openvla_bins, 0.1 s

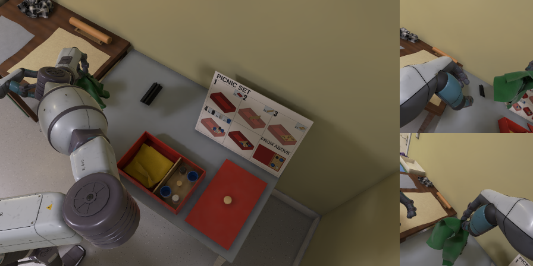R -416 -212 1114, 1 15 99, 5 -99 15, 0, tips 23 51 151, 32 69 155, 5 66 153. L -607 -173 1257, 87 30 39, -10 89 -45, 37, tips 21 -29 153, 30 -87 155, 6 -87 155. Base. Camera 1287, 1 -45 -90

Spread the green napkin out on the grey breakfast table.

128 128 128 128 128 128 0 128 128 128 128 128 128 128 128 128 128 128 128 128 128 128 80 128 128 128 128 128 128 128 128 128 128 128 128
